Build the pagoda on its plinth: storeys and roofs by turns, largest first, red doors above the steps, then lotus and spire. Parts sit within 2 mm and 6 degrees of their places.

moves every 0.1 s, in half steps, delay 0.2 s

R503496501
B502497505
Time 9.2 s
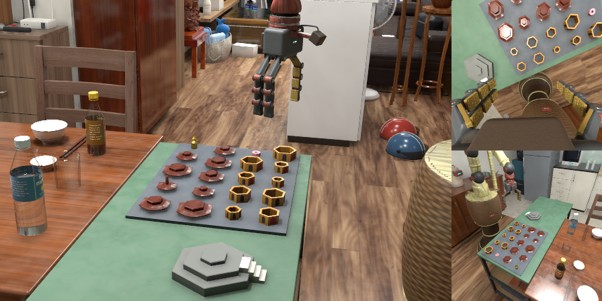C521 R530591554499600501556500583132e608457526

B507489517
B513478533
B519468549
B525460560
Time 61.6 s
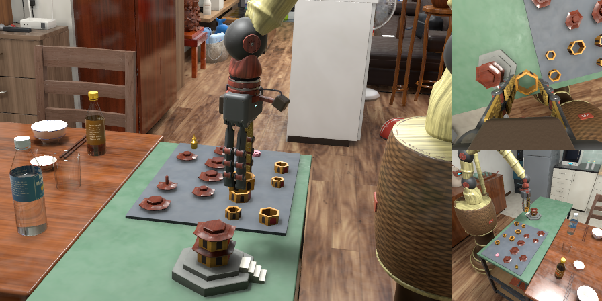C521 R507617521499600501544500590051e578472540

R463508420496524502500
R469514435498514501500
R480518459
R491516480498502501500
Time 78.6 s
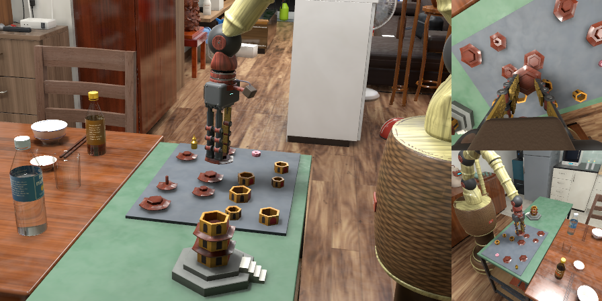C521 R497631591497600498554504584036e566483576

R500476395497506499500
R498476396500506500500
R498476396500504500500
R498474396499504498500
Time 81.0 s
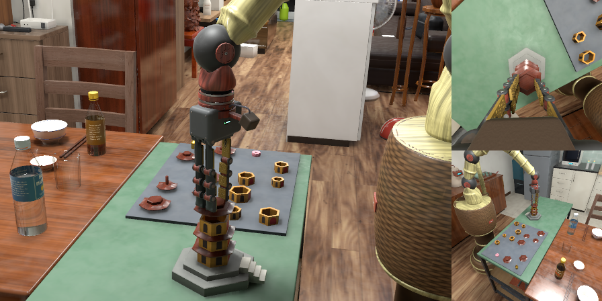C521 R495617495499600499565501576037e570480528

hold
hold
hold
R504506498
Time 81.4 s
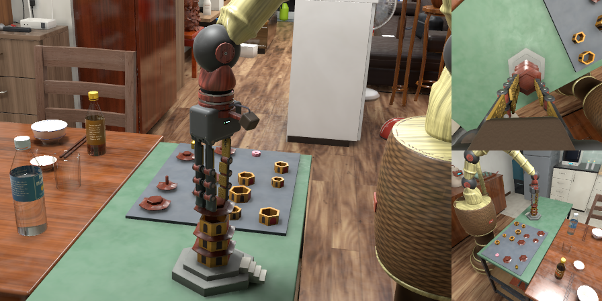C521 R495617496499600499565501576036e570479528

R504516498
R503518501
R503512501
R503506503501500502500
R503502503
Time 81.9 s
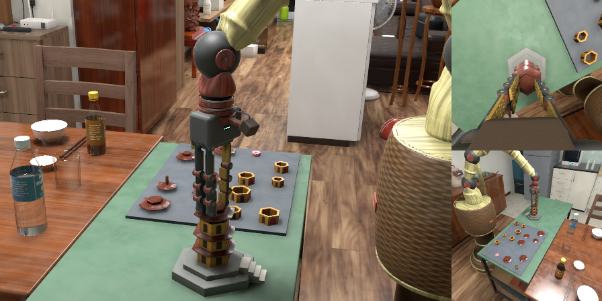C521 R495620495500600499565501576036e568481527

R503500501
R503502501500500500510
hold
hold
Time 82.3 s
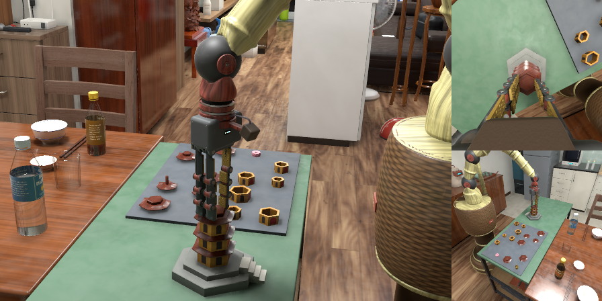C521 R495622495499600500565501576037e568482527

hold
hold
hold
hold
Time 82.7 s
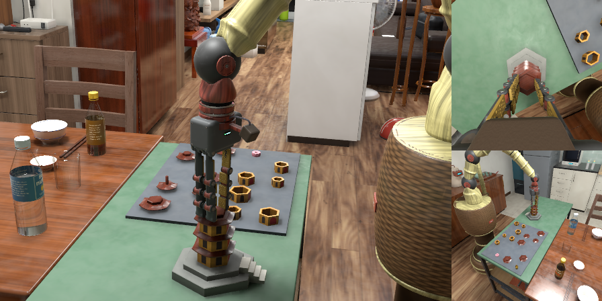C521 R495622495499600500565501576038e568482527

hold
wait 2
R503484501
R502472506
R506466524
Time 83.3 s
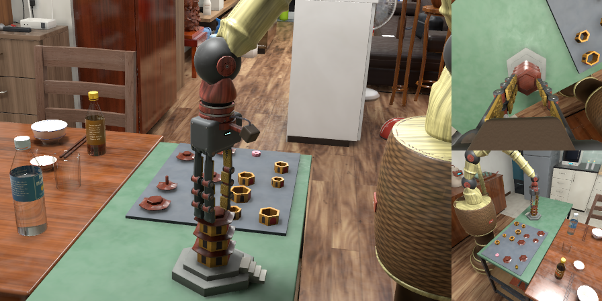C521 R495622495499600500565501576047e568482527

R512472547500502500518
R517484575499504498500
R520498596499506498500
R520512607500506500500
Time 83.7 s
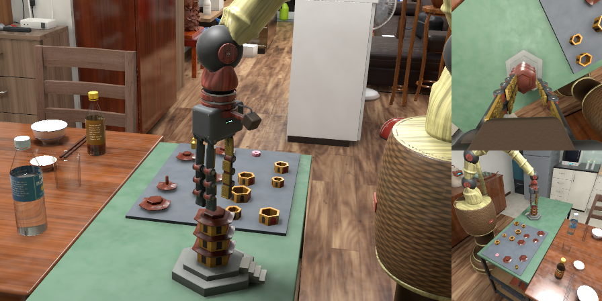C521 R496617500499600500565501576047e571478530

R520520607500508500500
R521524604502508499500
R521524604502506499500
R523526603502506499500
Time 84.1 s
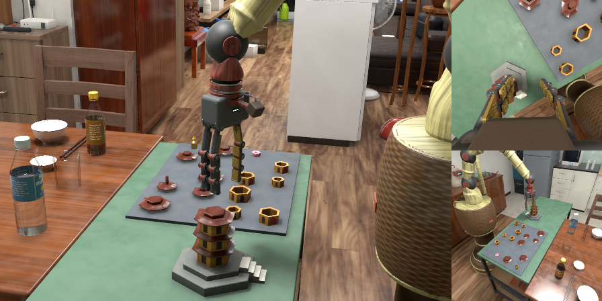C521 R499619519499600499568501573064e573475540

R523528603502508499500
R521528604503508501500
R520530605503508501500
R523532603502506499500
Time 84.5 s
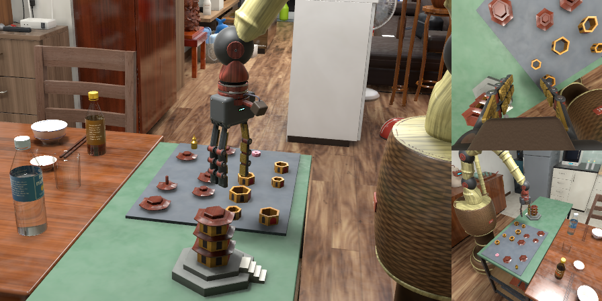C521 R504626543500600499573501569065e572476550

R522534600502506499500
R518536591
R516538576503504501500
R511532550
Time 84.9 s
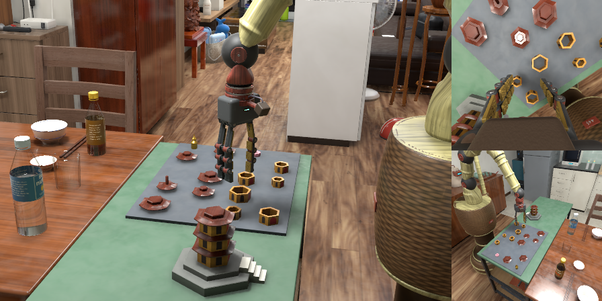C521 R508633565500600499576500565065e570479561

R508522527
R504512509
hold
R501496502500500500500
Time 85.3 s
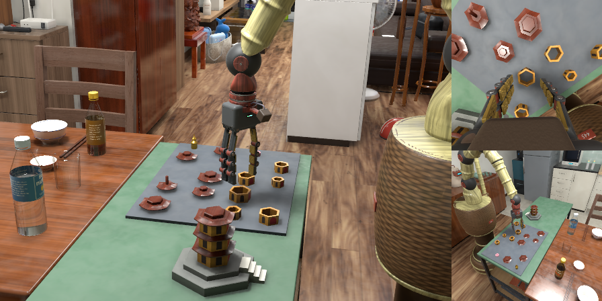C521 R510640577500600500577500563065e567483567

R501496502
hold
hold
hold
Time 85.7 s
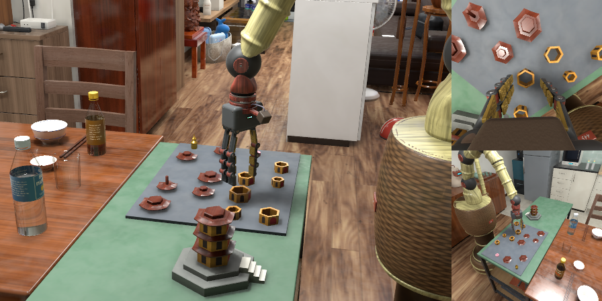C521 R510641577500600500577500563065e567483568

R503508497
R502520495
R502532495
R499536498501500502476
R503530501
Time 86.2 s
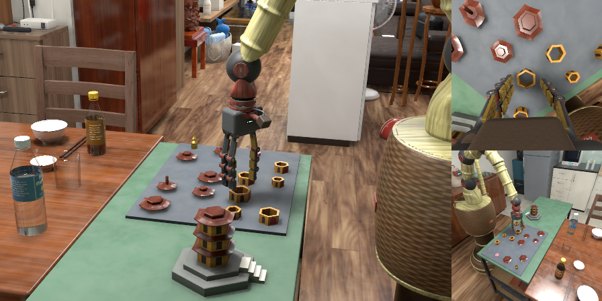C521 R510644576500600500577500563065e565485568

R503520501501500502500
R503508501
hold
hold
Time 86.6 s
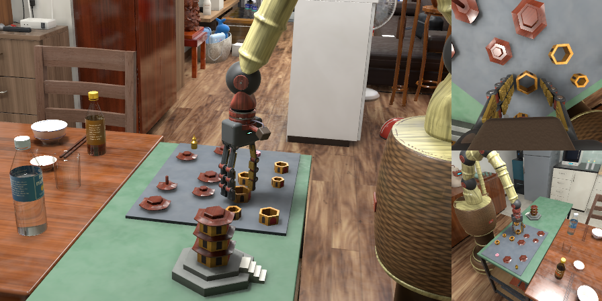C521 R510651576499600500577500563063e562489568

hold
hold
hold
R502486499500500500492
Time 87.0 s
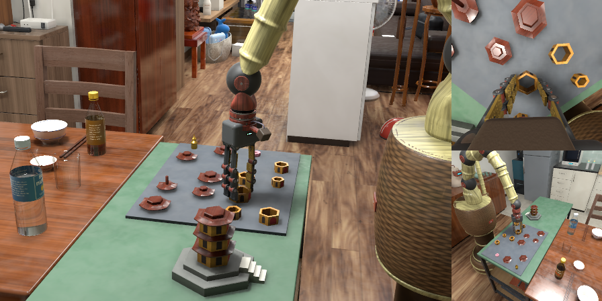C521 R510651576499600501577500563048e561490568

R500472496
R499460477
R494454452500498500500
R487446429500496500500
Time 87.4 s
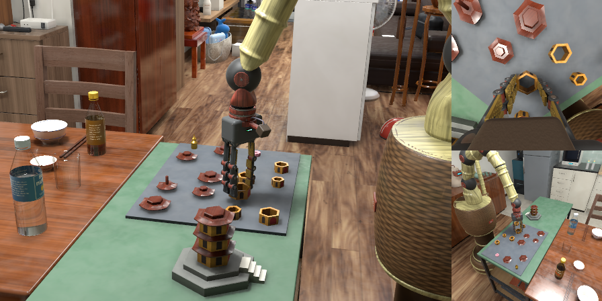C521 R510647575499600501577500563047e563488567

R484442413499494498500
R483444405497494499500
R484446402498494501500
R482446403498492501500
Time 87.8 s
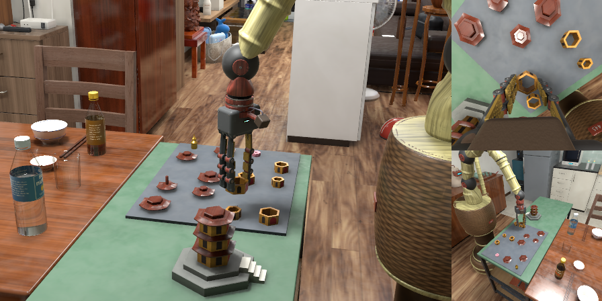C521 R507636559499600501575500566047e567482558

R484446402497492499500
R484448402497494499500
R481448401497494499500
R483452401497494499500
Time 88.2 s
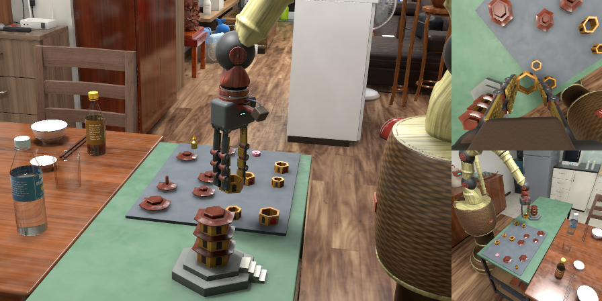C521 R503625538499600501572500569047e571477548

R481452401498494501500
R483456401498492501500
R480458400498492501500
R484474409
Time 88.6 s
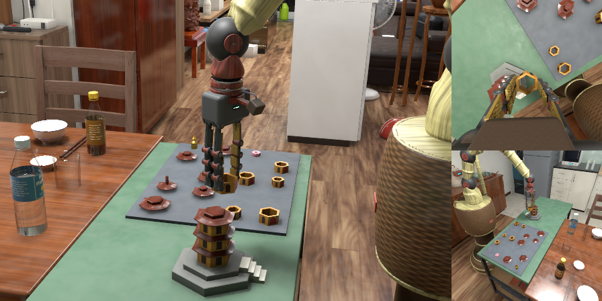C521 R500617519499600501569500572047e574475539

R487488420497498499500
R493504449
R497512477
R500510496
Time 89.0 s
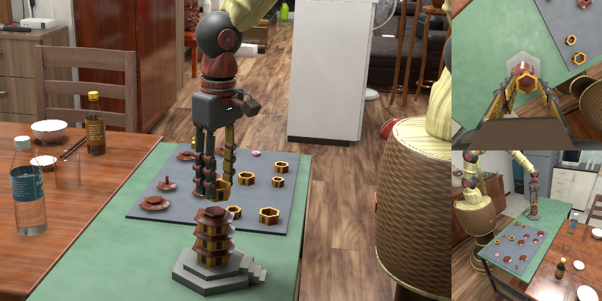C521 R496612497500600501566500575047e573476530

hold
hold
hold
hold
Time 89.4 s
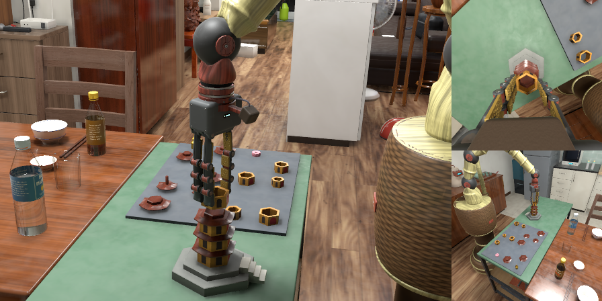C521 R495614496499600500566501575047e571478528

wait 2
R503508501
R503518501501498502500
R503520501
R502512499
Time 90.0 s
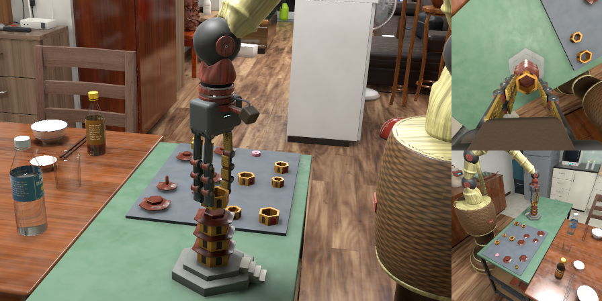C521 R495615496499600500566501575047e571479528

R503508501
R502506504
R502506506
R503504503500500500510
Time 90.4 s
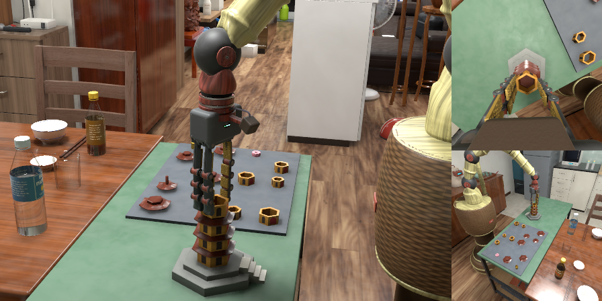C521 R495618495499600500566500575047e569480527

hold
hold
hold
hold
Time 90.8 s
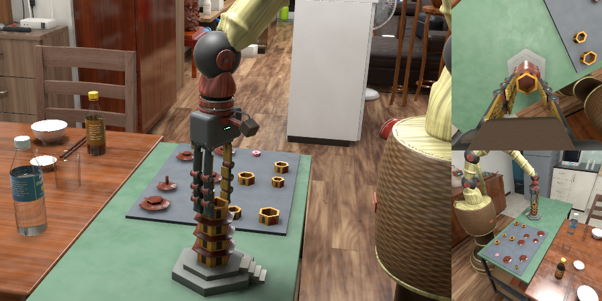C521 R495620496499600500566500575047e569481527

hold
hold
hold
hold
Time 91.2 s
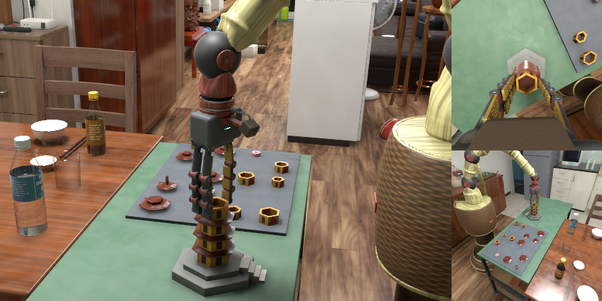C521 R495620496499600500566500575057e569481527

hold
R501484502
R500472504
R494462516
R487462534500500500492
R471474558
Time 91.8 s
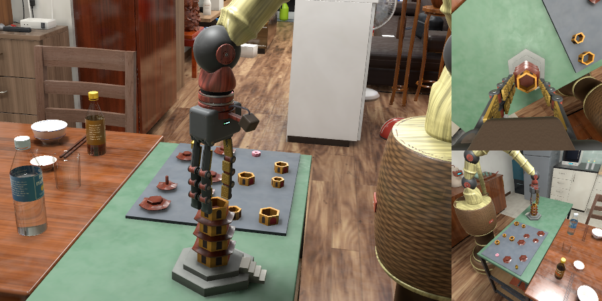C521 R495617496499600500566500575058e570480528

R461492580499502498500
R454512590
R451522593
R453530592
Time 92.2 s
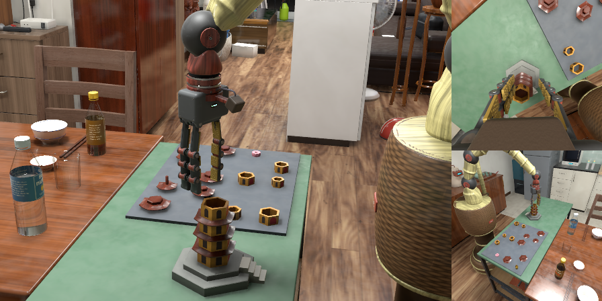C521 R488613509500600500566500575057e568479534

R455530592501502502500
R457532591
R457534591
R456536589
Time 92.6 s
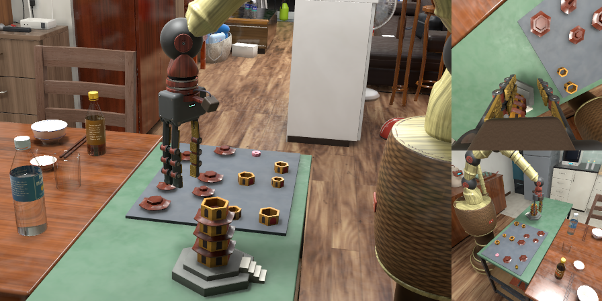C521 R477620529500600499567500574050e560484542

R453538588501502502500
R455540587
R457542586
R462542578
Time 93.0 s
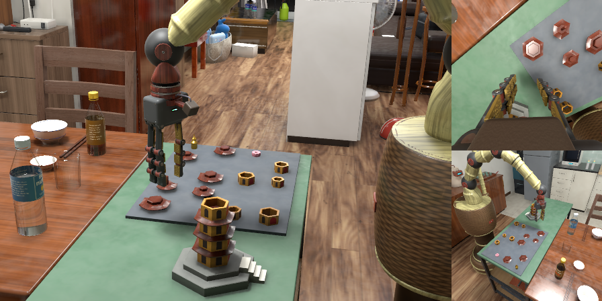C521 R468627545500600499567500574050e551493551

R467542565
R479534542
R490522522
R499508507
